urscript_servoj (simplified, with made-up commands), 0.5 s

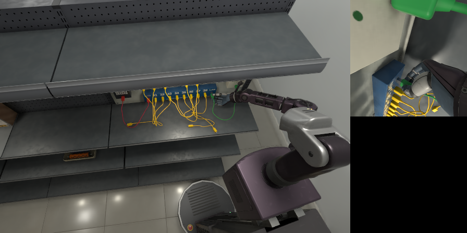R joints 59 50 -84 86 93 -22 143, 588 -131 1136, 58 81 -6, 7 -12 -99, 7, tips 12 30 104, 16 50 105, 3 49 105, -11 44 102, -23 46 92. Torso joints 940. Base. Camera 33 276 2001, 48 -14 -87, -29 -96 -1
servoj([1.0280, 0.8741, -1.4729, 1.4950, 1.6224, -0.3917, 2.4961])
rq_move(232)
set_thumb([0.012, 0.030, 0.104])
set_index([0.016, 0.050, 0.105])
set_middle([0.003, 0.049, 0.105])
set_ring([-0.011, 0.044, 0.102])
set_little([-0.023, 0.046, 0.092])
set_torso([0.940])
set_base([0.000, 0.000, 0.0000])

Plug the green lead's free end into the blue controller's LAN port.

servoj([1.0264, 0.8623, -1.4597, 1.4675, 1.6520, -0.4039, 2.4604])
rq_move(255)
set_thumb([0.014, 0.053, 0.094])
set_index([0.016, 0.034, 0.098])
set_middle([0.004, 0.041, 0.101])
